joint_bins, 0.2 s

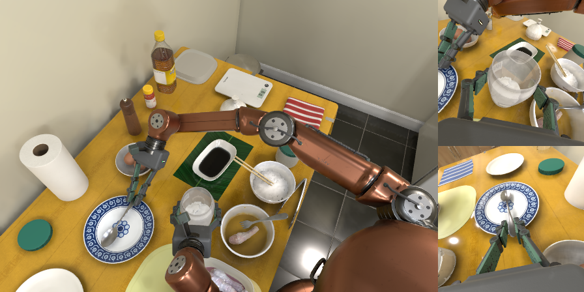R joints 105 37 -117 39 3 65 -97, 843 -7 43, 1 77 -64, 100 -1 0, 18. L joints 104 66 -94 129 46 -22 53, 633 -54 99, 34 -74 -57, -91 -42 1, 99. Torso joints 171. Camera 452 228 928, 23 -51 -83, -89 -46 4

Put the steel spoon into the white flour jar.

126 133 129 127 127 133 125 0 128 128 128 128 128 128 128 170 128
